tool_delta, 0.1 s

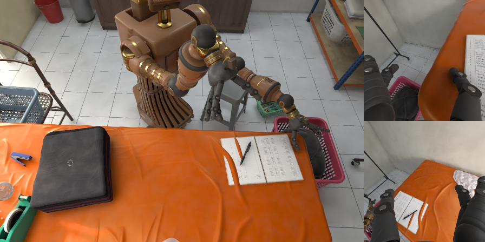R 173 576 420, 46 50 -73, -85 0 -53, 126, tips 0 -76 145, 23 103 129, 0 74 146, -23 103 129. L 638 1046 539, 49 45 -75, -87 27 -40, 110, tips 0 65 145, 23 -100 131, 0 -63 147, -23 -103 129. Camera 1878, 0 84 54, 100 0 0

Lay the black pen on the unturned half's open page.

R500500501500500500500t500500500i500499501m500500500r500500500 L498516492495501503501t500501500i500497497m500500500r500500500
